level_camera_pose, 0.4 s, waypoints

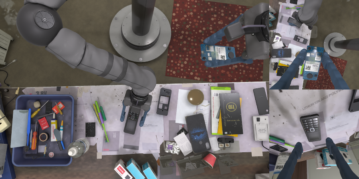R 0 836 -30, -15 82 -55, 97 0 -25, 68. L 210 493 158, -32 95 1, -3 -2 100, 43. Camera 901, 1 99 12, 100 -1 0
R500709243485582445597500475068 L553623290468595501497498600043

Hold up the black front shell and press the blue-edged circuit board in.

R500711242486582445597500475069 L553623290468595501497498600028
